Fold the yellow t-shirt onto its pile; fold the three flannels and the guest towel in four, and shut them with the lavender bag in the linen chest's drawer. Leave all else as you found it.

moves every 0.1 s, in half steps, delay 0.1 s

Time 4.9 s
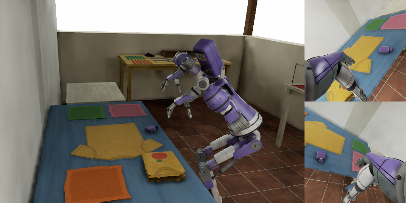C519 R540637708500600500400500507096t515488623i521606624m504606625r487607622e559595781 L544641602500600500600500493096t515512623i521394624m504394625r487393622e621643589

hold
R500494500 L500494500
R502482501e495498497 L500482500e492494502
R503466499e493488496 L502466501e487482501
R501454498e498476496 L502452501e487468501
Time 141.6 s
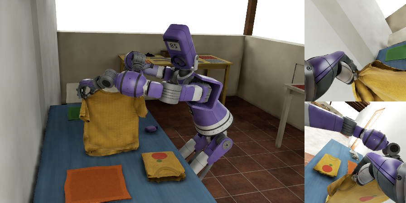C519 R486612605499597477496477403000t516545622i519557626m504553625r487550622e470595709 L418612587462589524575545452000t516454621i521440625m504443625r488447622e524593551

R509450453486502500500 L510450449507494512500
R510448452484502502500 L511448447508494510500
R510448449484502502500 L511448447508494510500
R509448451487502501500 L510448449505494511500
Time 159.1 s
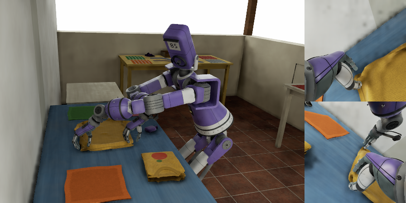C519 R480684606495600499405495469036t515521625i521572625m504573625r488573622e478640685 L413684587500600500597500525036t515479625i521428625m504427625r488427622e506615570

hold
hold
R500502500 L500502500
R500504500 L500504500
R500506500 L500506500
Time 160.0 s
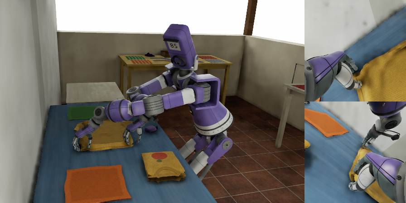C519 R480686606495600499405495469036t515521625i521572625m504573625r488573622e478641685 L413686587500600500597500526036t515479625i521428625m504427625r488427622e505616570

R500508500 L500506500
R498508499 L500506500
R497506501 L500506500
R499506502 L498508499
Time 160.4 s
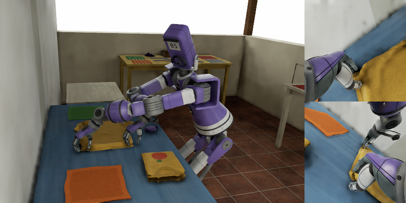C519 R479688606495600499405494469036t515521625i521572625m504573625r488573622e479642685 L413688587500600500597500525036t515479625i521428625m504427625r488427622e505617571

R500508500 L498508499
Rt500499500 L500510500
hold
Rt501503500i500498500m500499500r500495500 Lt501496500i500502500m500501500r500505500
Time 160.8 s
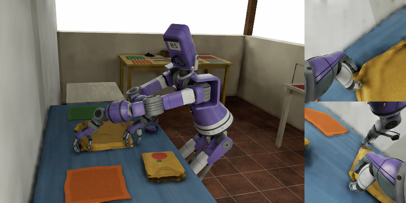C519 R479688606495600499405494469036t515521624i521572625m504573625r488573622e479642685 L413688587500600500597500525037t514480625i521428625m504427625r488427622e505617571

R499506502500502500500t501512498i500493499m500497500r500494500 L503508499t502487498i500507499m500504499r500506500
R497506501t502519496i500490498m500495499 Lt501495500i500504500m500504500r500504500
Rt503527492i499485496m500492498r500497500 L501508498t501491498i500504499m500503499r500504500
R498504499t501516495i500490498r500496500 L501508498t502484496i500509498m500505499r500504500
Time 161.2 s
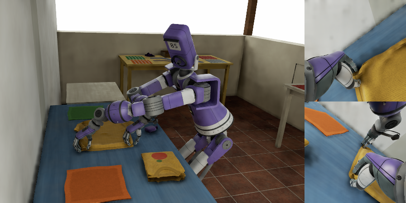C519 R479688606494600498405494469010t516539621i521562623m504568624r488567622e479642685 L413688587500600500597499525027t515473624i521433625m504431625r488433622e505617571

R498504499t501514494i500490497m500493498r500496500 L503508499t503473491i500515496m501508498
R498504499t501510496i500492497m500494499r500495500 L503506499r500503500
R498504499i499491497m500494499r500496500 L503504499t502485494i499509497m500506498r500503500
R498504499t501509497i499490497r500497500 L503504499i499509497m500505499r500504500
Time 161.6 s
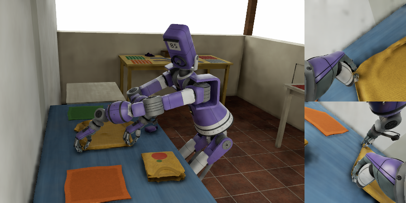C519 R479688605494600499405494469000t517546618i521560623m504562623r488563622e479642685 L414689587500600500597500525001t516456619i521442623m505438623r488437622e506617570

R498506499t501510496i499489497m500496500r500497500 L503506499t501488495r500504500
R498506499i500488496m500496500r500497500 L503506499t502487495i500511497m500504500r500503500
Rt502511496i500487496m501495500r500497500 L504508501r500503500
R498506499t502512495r500497500 Lt502486494i500513496m500504499
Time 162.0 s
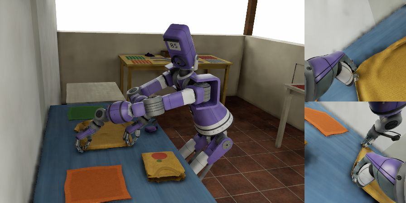C519 R478688605494600498405494469000t516546619i521559624m504559623r488559622e479642685 L414689587500600500597500526000t517455620i521441624m504442623r488441622e506617570

Ri499487495m500495499 L504510501t501486494m500505499r500503500
R498508499t501514494i499486495m500495499r500497500 L504510501t501486494i499514495
R498506499m500495499 L504510501t501485494r500502500
R497506501i500485495 L506510502i498515495m500504498
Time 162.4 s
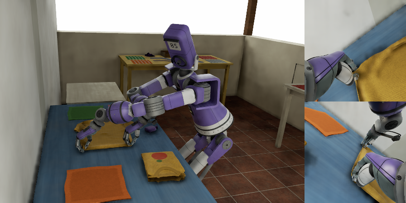C519 R478688605494600498405494469000t516546620i520559625m504558623r487556622e479642685 L414688587499600500597501526000t517455620i521440624m504444624r488444622e506617569

Rt502515493m500494498r500498499 Lt501485493i499516495m500505498r500502500
R497506501i499484494 L506510499t502485493
Rr500498500 Lt502484492i500517494
Rt501516493m501495499 L504510501m501505498r500501500
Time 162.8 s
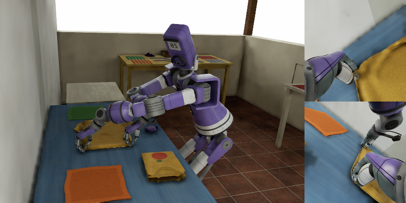C519 R477688605494600498405494469000t516546620i520559625m503557623r487555621e479642685 L415688587499600500597501526000t517455621i522441625m504445623r488446622e506617569

Lt501483492
Ri500484494 Lr500501500
R498508499t502516492i500483493m500494498r500499500
Rr500498500 Li498517493m500505498
R500508500
Rt501517492
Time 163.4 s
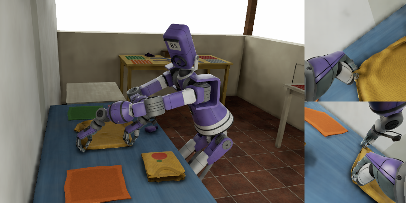C519 R477688605494600498405494469000t517547621i521559626m504555623r487553622e479642685 L415688587499600500597501526000t517454621i522441625m504445624r488447622e507617569

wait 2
R501496498501500496500i499482493 L503498499
R502482497m501494498 L502484497
R503470495501500496500 L499468494
R504460493502500494500r500499499 L499460494
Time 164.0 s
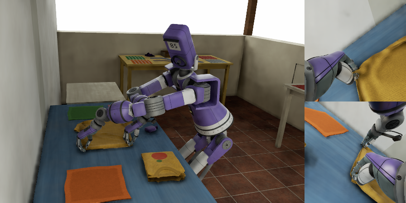C519 R478686605496600499405496469000t516550620i522554624m504555624r487553622e478641684 L415686587500600500597500526000t517454621i523441625m504445624r488447622e507615568

R506454492502500494500 L500456493499500497500
R507450490502500494500 L499448490
R506448492502500494500e494470484 L501448491
R504448491502500494500e491466484 L500448493
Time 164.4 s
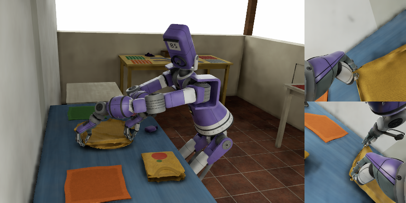C519 R479677603500600500405500469000t516550620i523555625m504555624r487552621e478638682 L415678585501600500597499526000t517454621i523441625m504445624r488447622e508612567

R504448491502500494500e491458484 L500448493e504470493
R506450492503500495500e491450484 L500448493e506470492
R504452493502500497500e489442488 L498452492e505474496
R504460493e490448493 L500462493
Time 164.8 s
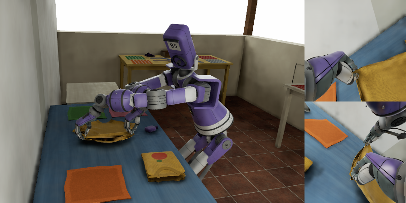C519 R480665601504600501405504469000t516550620i523555625m504555624r487552621e475626678 L415665584501600500597499525000t517454621i523441625m504445624r488447622e509604565

R502466494499500497500t502514493e494452491 L499466494
R503476495e496468495 L499476497
R501488498501500498500e498486499 L501488498
R500496500e499496502 L500496500
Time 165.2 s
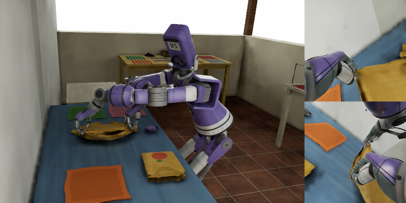C519 R481659600506600501405506469000t516550620i523555625m504556624r487552621e474619677 L415659583501600500597499526000t517454621i523441625m504445624r488447622e510602564

hold
hold
hold
hold
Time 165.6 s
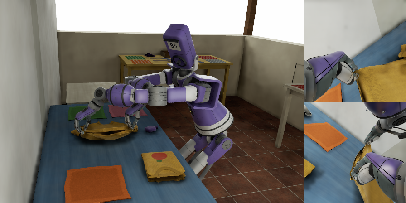C519 R480659600506600502405506469000t516550620i523555625m504556624r487552621e474619677 L415659583501600500597499526000t517454621i523441625m504445624r488447622e510602564

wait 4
R504502491e502494494 L502500489
R507504478499498502500e505484482 L506502480
R511506469e508476474 L510508471501500503500
R514512464499496502500e511476469 L512512464
R514518461499496504500e515488467 L512518460
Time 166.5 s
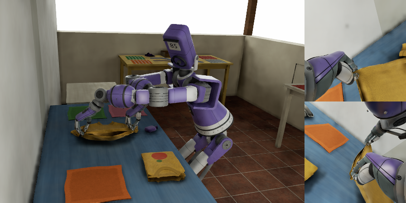C519 R482660595505600501405505468000t516550620i523555625m504556624r487552621e476615673 L417660578500600500597500526000t517454621i523441625m504445624r488447622e512603561

R514524461499496504500e518502466 L512524460
R514532464498496503500 L512534464
R514540468497494505500 L511542469
R511548476 L509546472
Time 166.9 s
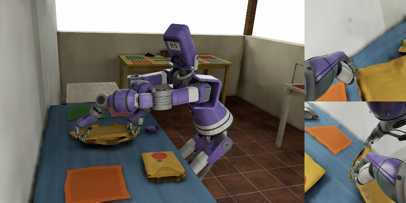C519 R485666587502600501406502465000t516550620i523555625m504556624r487552621e479617666 L419666571500600500597500525000t517454621i523441625m504445624r488447622e515606557

R508550481498496503500e513538487 L506548480
R503550488499496502500m501493497e512552496 L503550488
R503552492e514556497 L503552492
R502548494500498500500e514554500 L501548496
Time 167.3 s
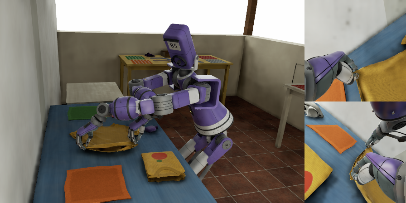C519 R486676584500600500408500462000t516550620i523555625m504556624r487552621e482626664 L421676567500600500597500526000t517454621i523441625m504445624r488447622e516611557

R502544497e514552504 L499544497
R501534498e511534502 L499534497
R500526500e506518502 L500526500499500502500
R500512500e503508502 L500514500
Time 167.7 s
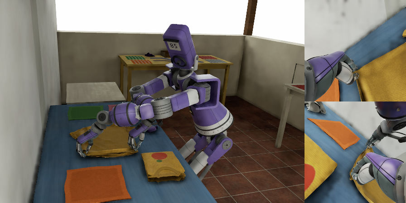C519 R486685583500600500408500461000t516550620i523555625m504556624r487552621e484634665 L421685566500600500597500525000t517454621i523441625m504446624r488447622e515615558

hold
hold
R500502500
hold
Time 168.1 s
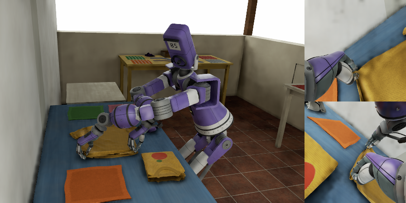C519 R486686583500600500408500461000t516550620i523555625m504556624r487552621e485634665 L421686566500600500597500525000t517454621i523441625m504446624r488447622e515616558

hold
Rt501507496i498490496m500496498r500502501
Rt500494502i498498499m500501500r500506501
Rt499484504i499504500m500504501r500509500
Rt499483504i500505500m500505501
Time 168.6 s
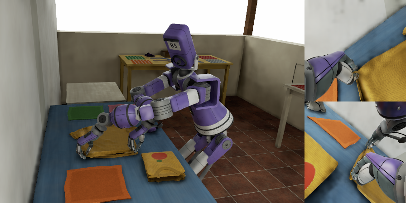C519 R486686583500600500408500461000t515545622i522556625m504558625r487557622e485634665 L421686566500600500597501525000t517454621i523441625m504445624r488447622e515616558

Rt500486504i499505501m500504501
Rt500494501r500502500
Rt500497500i499503500m500502500r500503500 Lt501483492
R501500498
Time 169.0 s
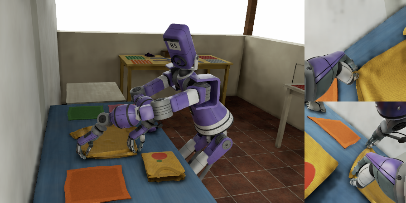C519 R486686583500600500408500461015t515532624i521561626m504562626r487562621e485634665 L421686566499600500597501525000t517454621i523441625m504445624r488447622e515616558

hold
Rt500498500i500503500m500502500r500502500 Lm500505498r500501500
R502500501t500497500i500503500m500503500r500503500
hold
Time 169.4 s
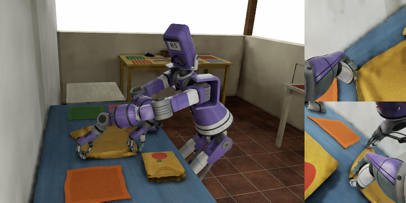C519 R486686583500600500408500461020t515529624i521564625m504564626r487565621e485634665 L421686566500600500597501525000t517454621i523441625m504446624r488448622e515616558

R502502501t500496500i500504500m500504500r500504500
R504502501i500503500m500502500 Li497518494
Rt500495500i500505500m500505500r500505500
R506500502t500498500i500502500m500502499r500502500 Lt501482492i498518493
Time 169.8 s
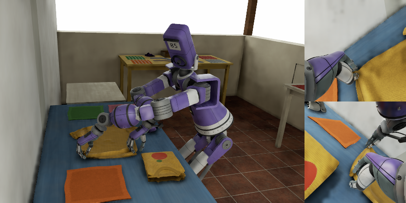C519 R487686583500600500408500461028t515525624i521568625m504568626r487569621e485635665 L421686566500600500597501525000t516455621i521441626m504446624r488448622e515616558

R506500502t500496500i500504500m500504499r500504500 Lt502481491i499518493m501505498r500501500
R508494503m500503500
R511466512
R511438524 Li498519492m500506497
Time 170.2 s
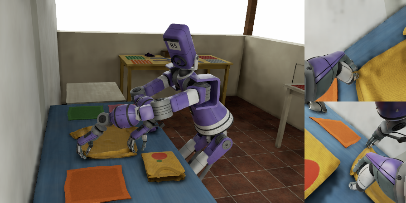C519 R489683584500600500408500461035t515522624i521572625m504572625r487573621e484634665 L421686566500600500597501525000t517455621i522441626m505446624r488449622e515616558

R501436532e476470522
R487454537e474474528
R474464543e469472539
R461468548500502500500e466460547
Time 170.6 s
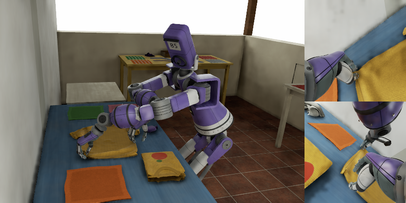C519 R487672592500600500408500461036t515522624i521572625m504573625r487573621e479628671 L421686566500600500597501525000t517455621i521441626m504446624r488449622e515616558

R450470553500504500500e466462559
R441472559e470470564
R436476561501504498500
R430478562
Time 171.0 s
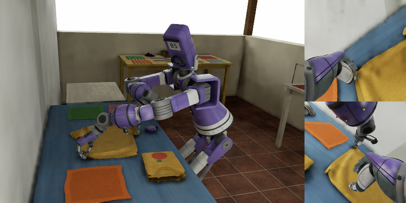C519 R475666604500600500407500464036t515522624i521572625m504573625r487573621e472622685 L421686566500600500597501525000t517455621i521441626m504446624r488449622e515616558

R425480563500504500500
R425484558500504500500
R423486554502506501500e491484564
R422488552502506501500e496494557
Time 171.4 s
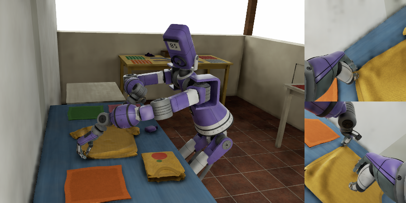C519 R459663617500600500406500467036t515522624i521572625m504573625r487573621e470620700 L421686566499600500597501525000t517455621i521441626m504446624r488449622e515616558

R425492544500504500500
R430498537500504500500
R430500530
R427502523500502500500
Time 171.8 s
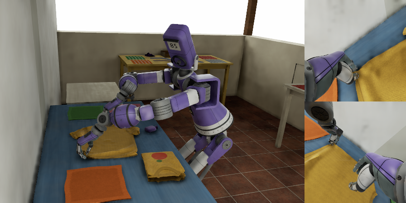C519 R444662625500600500405500469036t515522624i521572625m504573625r487573621e470620709 L421686566499600500597501525000t517455621i521441626m504446624r488449622e515616558

R422506520499504502500
R418508518
R412510516501504503500e500496500
R412512513499504504500e500498493
